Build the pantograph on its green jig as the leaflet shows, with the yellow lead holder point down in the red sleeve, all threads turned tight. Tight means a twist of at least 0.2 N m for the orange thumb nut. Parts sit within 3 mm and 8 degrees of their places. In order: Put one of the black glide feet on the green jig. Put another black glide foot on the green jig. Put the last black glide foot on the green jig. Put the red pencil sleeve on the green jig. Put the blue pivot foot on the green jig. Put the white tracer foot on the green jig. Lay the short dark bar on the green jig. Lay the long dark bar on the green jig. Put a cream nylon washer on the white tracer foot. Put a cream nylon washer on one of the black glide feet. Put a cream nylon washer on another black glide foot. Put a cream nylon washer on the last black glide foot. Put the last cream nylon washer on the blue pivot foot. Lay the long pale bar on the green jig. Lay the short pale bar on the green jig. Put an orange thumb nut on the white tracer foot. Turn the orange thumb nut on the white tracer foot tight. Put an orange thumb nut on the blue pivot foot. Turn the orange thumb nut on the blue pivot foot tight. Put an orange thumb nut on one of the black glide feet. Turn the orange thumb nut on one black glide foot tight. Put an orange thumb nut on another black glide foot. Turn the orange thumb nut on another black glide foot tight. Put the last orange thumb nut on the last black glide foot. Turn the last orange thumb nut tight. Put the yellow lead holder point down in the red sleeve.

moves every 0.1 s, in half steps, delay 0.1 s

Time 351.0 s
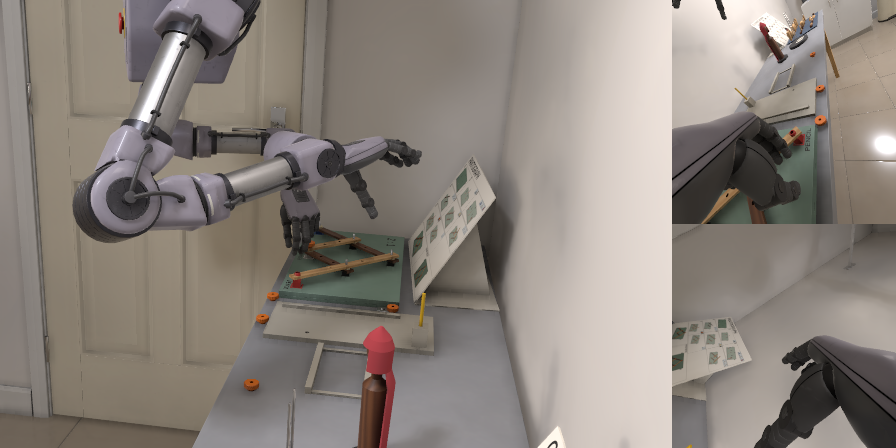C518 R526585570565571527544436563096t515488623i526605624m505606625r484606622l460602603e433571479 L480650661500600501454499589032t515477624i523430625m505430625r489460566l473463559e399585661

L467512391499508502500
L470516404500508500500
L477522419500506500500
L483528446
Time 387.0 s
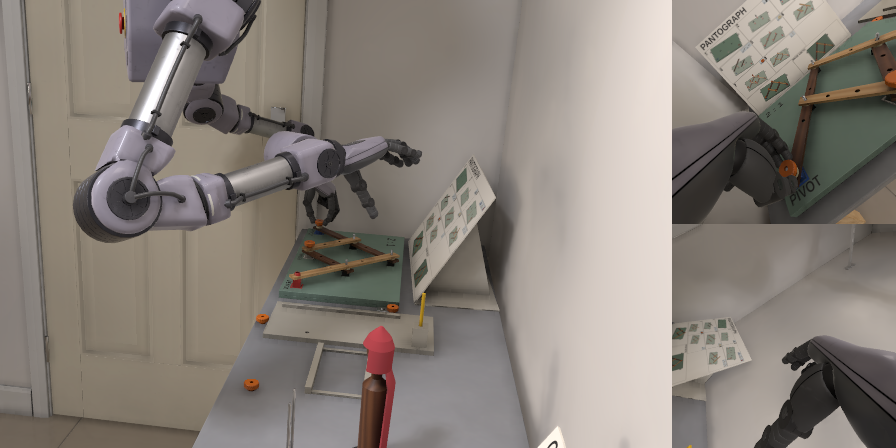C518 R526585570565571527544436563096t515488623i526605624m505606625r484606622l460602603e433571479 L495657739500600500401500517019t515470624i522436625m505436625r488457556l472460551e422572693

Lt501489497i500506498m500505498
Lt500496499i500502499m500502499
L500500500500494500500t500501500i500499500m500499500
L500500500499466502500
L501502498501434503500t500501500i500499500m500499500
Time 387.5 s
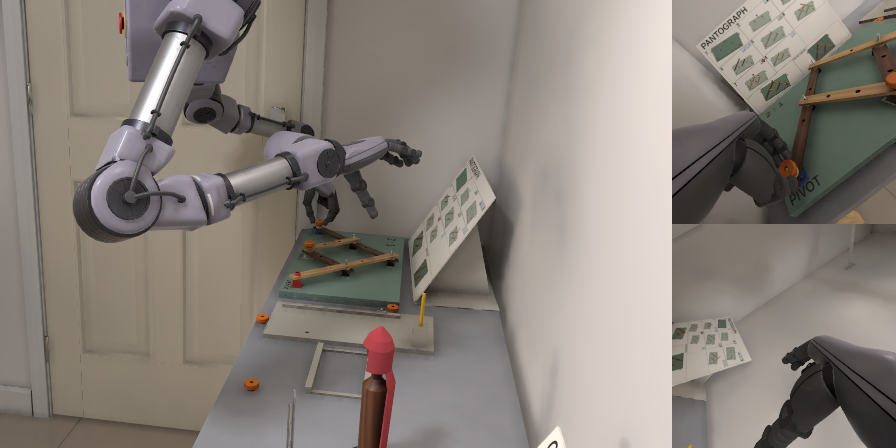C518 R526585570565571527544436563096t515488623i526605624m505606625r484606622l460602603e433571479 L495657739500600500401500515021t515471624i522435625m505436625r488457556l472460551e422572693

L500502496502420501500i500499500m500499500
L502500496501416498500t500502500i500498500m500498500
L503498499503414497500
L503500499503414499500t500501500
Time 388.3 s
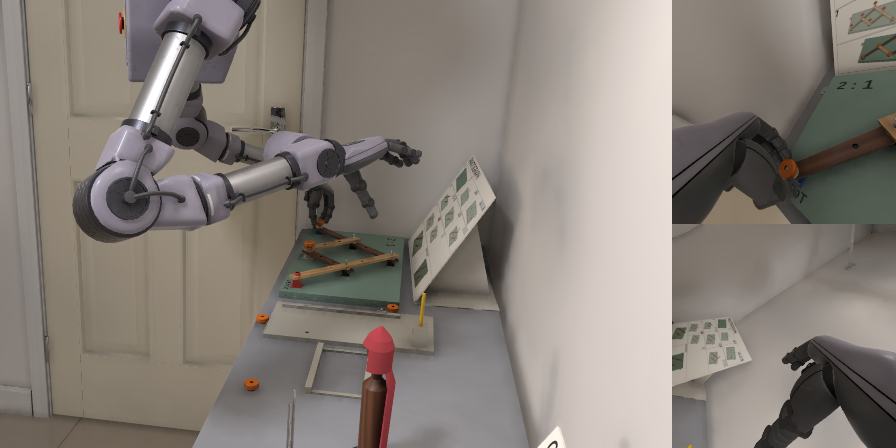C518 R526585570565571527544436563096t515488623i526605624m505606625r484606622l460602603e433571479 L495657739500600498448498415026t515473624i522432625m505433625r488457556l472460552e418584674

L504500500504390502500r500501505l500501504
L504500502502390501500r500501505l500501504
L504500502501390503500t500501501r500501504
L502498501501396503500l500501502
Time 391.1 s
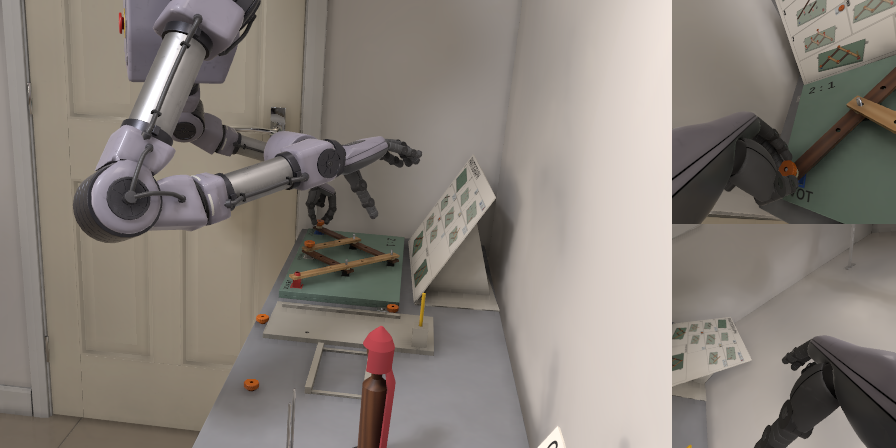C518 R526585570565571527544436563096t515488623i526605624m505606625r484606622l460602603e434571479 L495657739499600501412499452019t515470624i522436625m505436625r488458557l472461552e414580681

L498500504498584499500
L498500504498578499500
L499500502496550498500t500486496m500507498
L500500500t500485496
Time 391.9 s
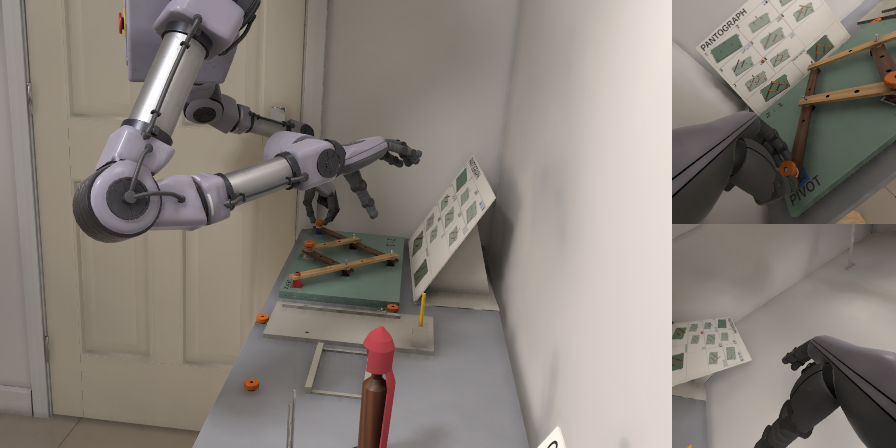C518 R526585570565571527544436563096t515488623i526605624m505606625r484606622l460602603e433571479 L495657739500600500402500517019t515469624i522436625m505436625r488457556l472460551e422572693

Lt500497500i500502500m500502500
L501502498500494500500t499500500i500499500m500499500
L500502500500464500500t500501500
L499504497499434502500i500499500m500499500
L500504496500420500500t500501500i500499500m500499500
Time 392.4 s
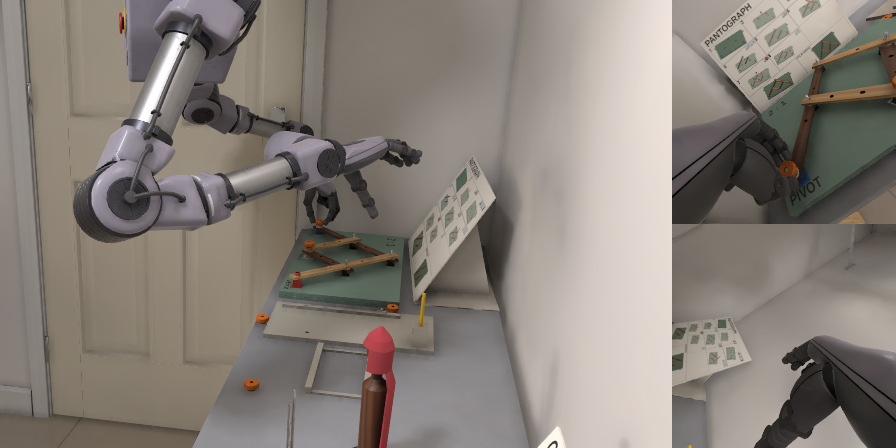C518 R526585570565571527544436563096t515488623i526605624m505606625r484606622l460602603e433571479 L495657739500600500400500507022t515471625i522435625m505434625r488457556l472460551e420573692

L502502496503418499500t500502500i500497500m500497500
L503500499503416499500t500502500
L503500499503414499500
L505498498503410499500m500501500
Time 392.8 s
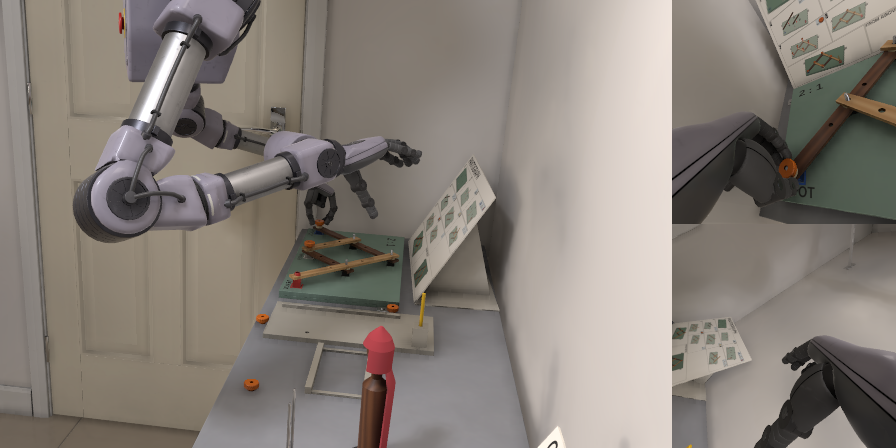C518 R526585570565571527544436563096t515488623i526605624m505606625r484606622l460602603e433571479 L495657739499600499413499451026t515473625i522432625m505432625r488457556l472460551e414579682

L503500497503406499500t500501500m500501500r500502504l500501504
L504500500503398499500i500501500r500502506l501502505
L504500500502392501500m500499500r500503507l501502506
L504498500502388501500i500500501r500501506l500501504
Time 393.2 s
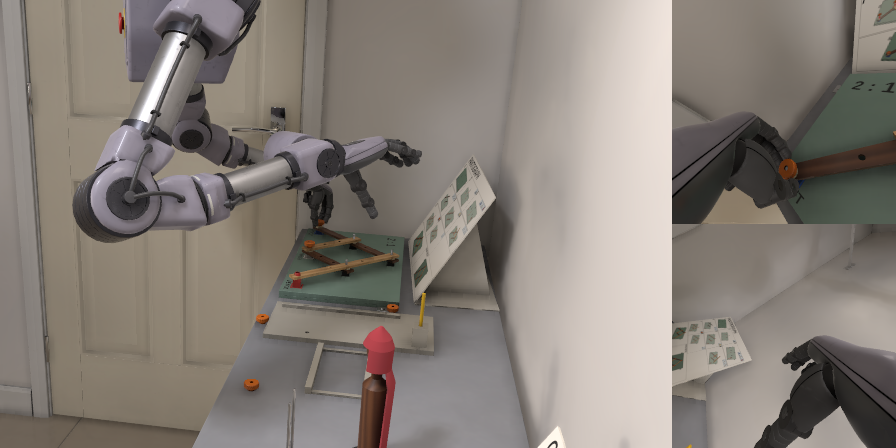C518 R526585570565571527544436563096t515488623i526605624m505606625r484606622l460602603e433571479 L495657739500600499462499407027t515474624i522432625m505432625r488459559l473461554e421585672

L504498502502388501500i500499500l500500503
L502500501501388503500l500500502
L502498501501394503500r500500501
L502498501501402503500
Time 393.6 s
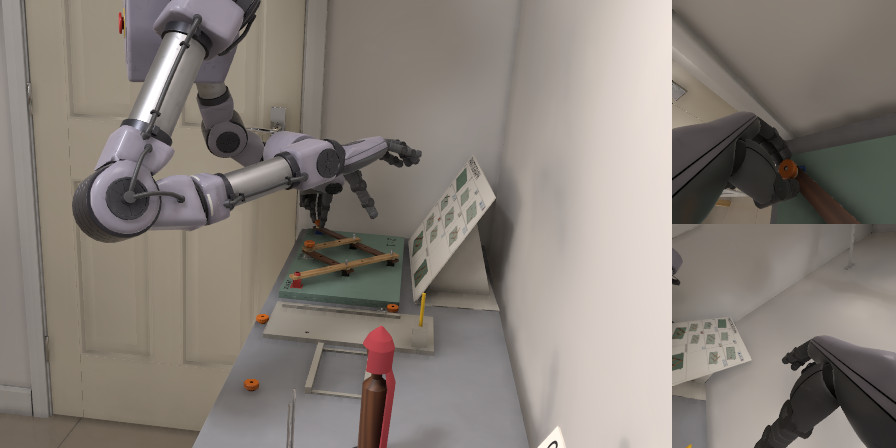C518 R526585570565571527544436563096t515488623i526605624m505606625r484606622l460602603e433571479 L496657739501600499541499409028t515474624i522432625m505431625r489460565l473462559e443585668

L502498501501410503500
L503498499501440503500
L501496498499474502500
hold
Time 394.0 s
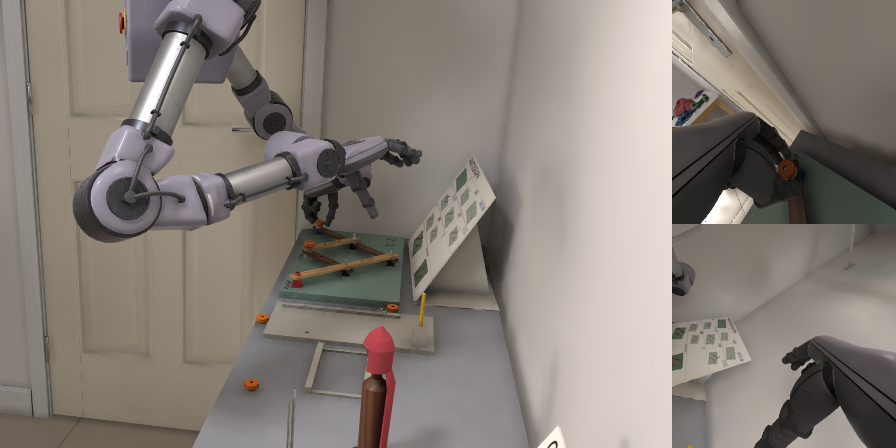C518 R526585570565571527543436563096t515488623i526605624m505606625r484606622l460602603e433571479 L496657739501600501585499448028t515474624i522431625m505431625r489460566l473462559e465574673

hold
L502500501501500503500t500498500m500501500
Lt500496500i500504500m500504500
L500500500499502502500m500505500
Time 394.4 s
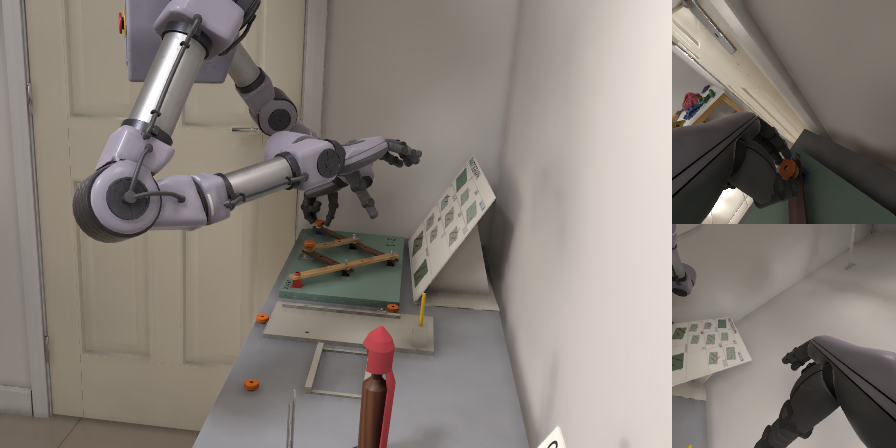C518 R526585570565571527544436563096t515488623i526605624m505606625r484606622l460602603e433571479 L496657739500600500587500450028t515474624i522431625m505431625r489460566l473462559e467573674

L499500502500508500500i500504500
L500500500500536500500t501494498i500501499m500502499
L499500497500568500500t502482494i500506498m500506497r500499498l500500498
L495502496500590500500t503473489i499511496m500511495r500500497
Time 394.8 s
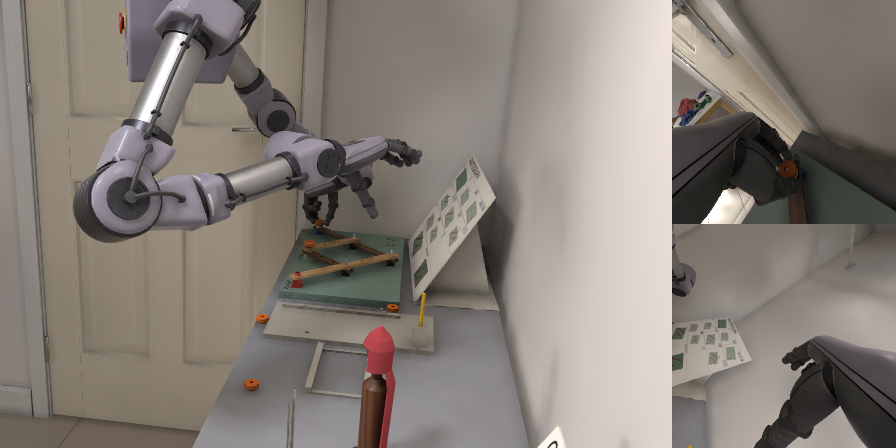C518 R526585570565571527543436563096t515488623i526605624m505606625r484606622l460602603e433571479 L496657739499600500581501441022t515471625i522434625m505435625r489460566l473462559e463575672

L498502499498600499500t502475490i499513496m500512495l500500497
L499500502498606499500t502474489i499515495m500513494r500500497
L497500501498610499500t502475490r500500497l500500498
L498500499499612497500t502476490l500500498
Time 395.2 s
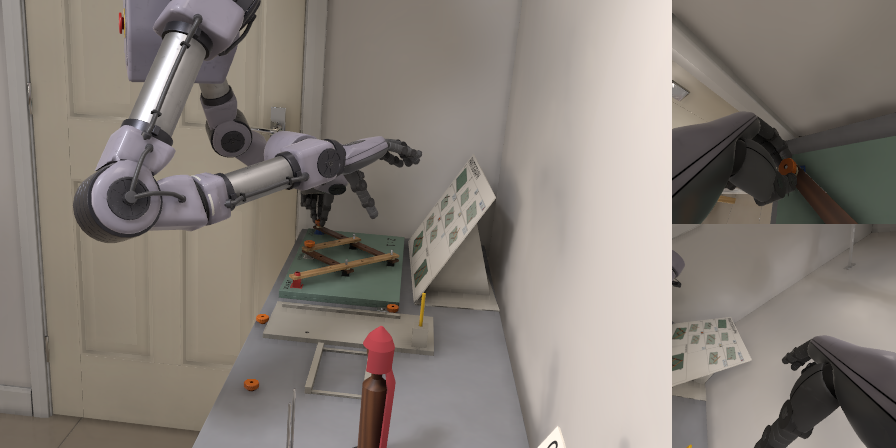C518 R526585570565571527544436563096t515488623i526605624m505606625r484606622l460602603e434571479 L496657739499600500525500403018t515467623i522434625m505435625r489460563l473462556e439586668

L500500500499608497500t502476491i499514496m500512495r500500497l500500498
L497498501499608497500t502477491i499513496l500499498
L497498501499600497500t502478492i499512497m500511496r500499497l500499498
L499500502499592497500t502480493m500510496l500499498
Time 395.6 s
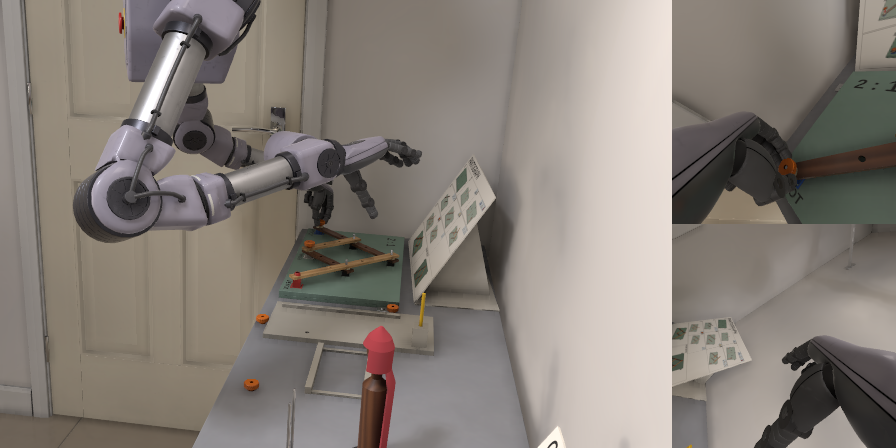C518 R526585570565571527544436563096t515488623i526605624m505606625r484606622l460602603e434571479 L495657739498600500448499415018t515467623i522434625m505436624r489460559l473462554e419584673

L499500502498588499500t502481493i499511497r500499498l500499498
L499500502498584499500t502482494i499510497m500509497r500499499
L499500502496584498500t501484494i499509497m500508497r500499499l500499499
L499500502496584498500t501484495r500498499
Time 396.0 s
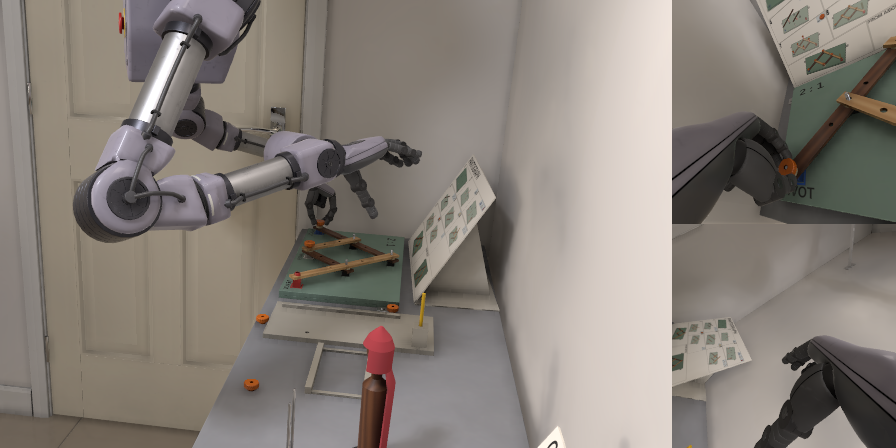C518 R526585570565571527544436563096t515488623i526605624m505606625r484606622l460602603e433571479 L495657739498600501407499464018t515468623i522434625m505436624r488459557l472461552e414578683

L499498502496582498500
L502498501498552499500t502480493i499510497m500509496
L503498499498522499500t502479492i499511497
Lt502478492i499512497m500511496
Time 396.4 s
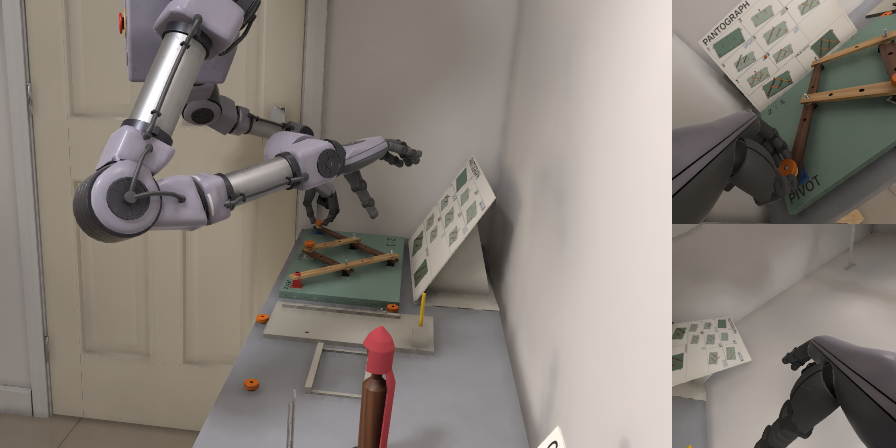C518 R526585570565571527544436563096t515488623i526605624m505606625r484606622l460602603e433571479 L495657739499600501401499515018t515468624i522435625m505436625r488457556l472460551e422573692

hold
hold
hold
Lt501488496i500506498m500506498
L500498500499492497500t500499500i500501500m500501500
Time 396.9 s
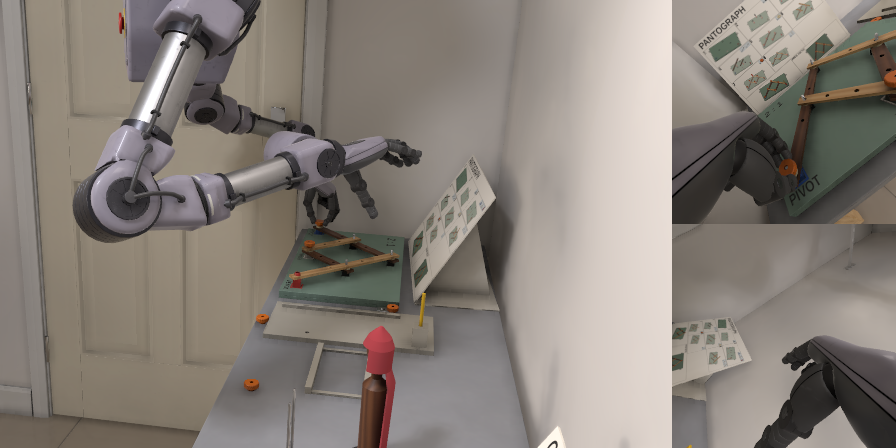C518 R526585570565571527544436563096t515488623i526605624m505606625r484606622l460602603e433571479 L495657739499600500402499517018t515468624i522435625m505436625r488457556l472460551e423572693

L500500500501464498500t500501500i500499500m500499500
L498502499500434500500
L500502496500422500500t500500499i500499500m500499500
L502500496500416500500i500499500
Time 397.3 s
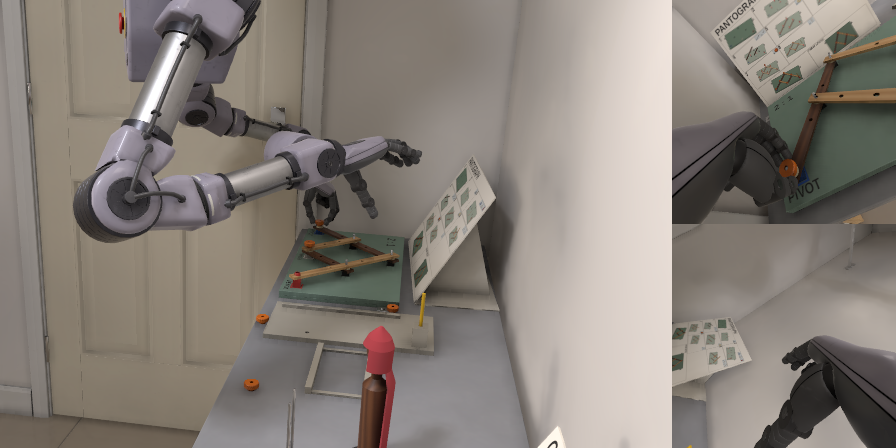C518 R526585570565571527544436563096t515488623i526605624m505606625r484606622l460602603e433571479 L495657739499600500400499493022t515471624i522433625m505434625r488457556l472460551e417574690

L503500499501418498500t501501500i500498500m500498500
L503500499503416499500m500498499
L503500497503410499500m500499499
L503502497502408501500i500501500
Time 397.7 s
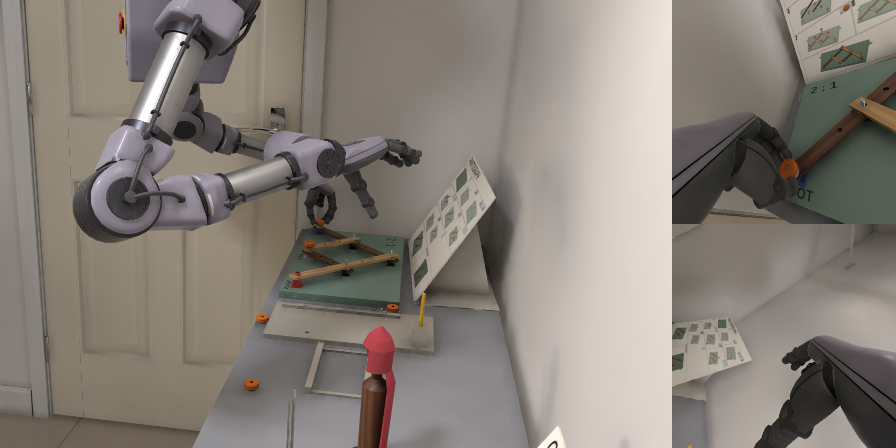C518 R526585570565571527544436563096t515488623i526605624m505606625r484606622l460602603e433571479 L495657739500600499422499438025t515472624i522431625m505433625r488457556l472460551e414581679

L503502499502398501500i500502500
L504500502502394501500t500501500i500501500r500502503l500501503
L503500499502390501500t500502500m500500501r500501505l500501504
L503500499501388503500r500501505l500501504
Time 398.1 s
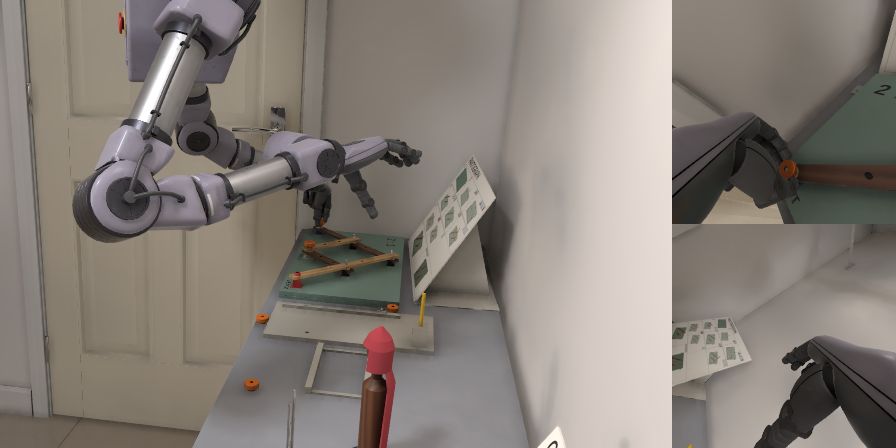C518 R526585570565571527544436563096t515488623i526605624m505606625r484606622l460602603e433571479 L496657739501600499481499402025t515472624i522433625m505433624r488457556l472460552e425586670

L502500501501390503500r500501505l500501504
L502498501500394504500m500499500r500501504l500501504
L502498501500402504500t500501500i500499500r500501504
L503500499498410504500r500501503
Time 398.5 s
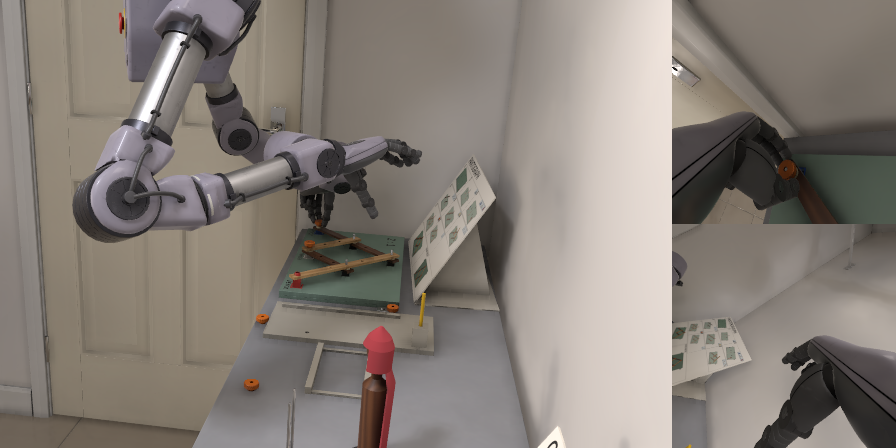C518 R526585570565571527544436563096t515488623i526605624m505606625r484606622l460602603e433571479 L496657739502600500557499418027t515474624i522432625m505432625r489459563l473462557e449583669

L499498497499440502500
Ll500500501
hold
L498502499499500502500
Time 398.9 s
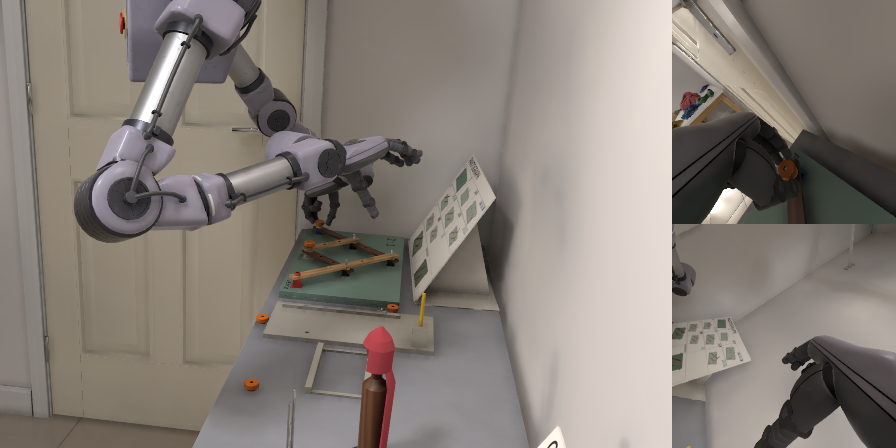C518 R526585570565571527543436563096t515488623i526605624m505606625r484606622l460602603e433571479 L496657739501600500587499450028t515475624i522431625m505431625r489460566l473462559e465574673

L502500501
hold
Li500501500m500501500
Lt500497500i500504500m500504500
